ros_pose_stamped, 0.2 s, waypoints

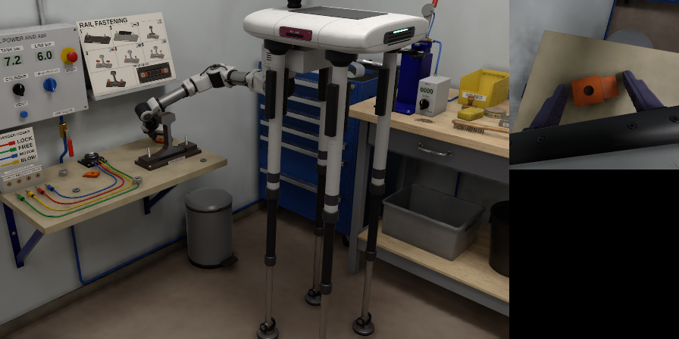R 819 156 17, 26 -56 -78, -91 -43 0, 78. Base. Camera -1084 1505 880, 63 -66 -41, -72 -69 0
pose: {position: {x: 0.8187, y: 0.1562, z: 0.0169}, orientation: {x: 0.798, y: -0.506, z: 0.277, w: 0.178}}
gripper: {position: 0.0779}
base: {forward: 0.0000, left: 0.0000, turn_left: 0.000}

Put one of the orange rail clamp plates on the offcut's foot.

pose: {position: {x: 0.8186, y: 0.1562, z: 0.0172}, orientation: {x: 0.800, y: -0.502, z: 0.277, w: 0.177}}
gripper: {position: 0.0379}
base: {forward: -0.0001, left: 0.0000, turn_left: 0.000}
